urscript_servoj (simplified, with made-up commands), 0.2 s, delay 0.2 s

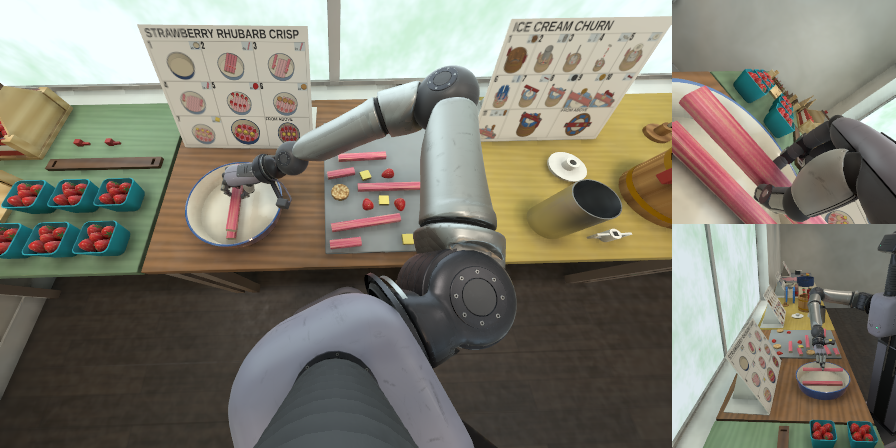R joints 102 37 56 109 -34 3 -55, 479 75 83, 18 40 -90, 35 83 44, 11, tips 13 22 104, 13 53 105, 5 38 53, -8 35 47. Torso joints 712. Base. Head -26 67. Camera 103 -27 581, 35 -17 -92, -44 -90 0
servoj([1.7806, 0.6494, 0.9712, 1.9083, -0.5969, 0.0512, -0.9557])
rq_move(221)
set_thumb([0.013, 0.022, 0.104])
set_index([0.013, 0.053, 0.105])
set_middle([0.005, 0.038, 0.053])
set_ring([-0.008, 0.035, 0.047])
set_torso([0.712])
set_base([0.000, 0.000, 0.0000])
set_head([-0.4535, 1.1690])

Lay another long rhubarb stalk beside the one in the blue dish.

servoj([1.5412, 0.6774, 1.0889, 1.8344, -0.7054, 0.0465, -1.0248])
rq_move(255)
set_thumb([0.014, 0.034, 0.101])
set_index([0.015, 0.042, 0.102])
set_middle([0.005, 0.037, 0.053])
set_ring([-0.008, 0.035, 0.048])
set_base([0.000, 0.000, 0.0001])
set_head([-0.4540, 1.1667])
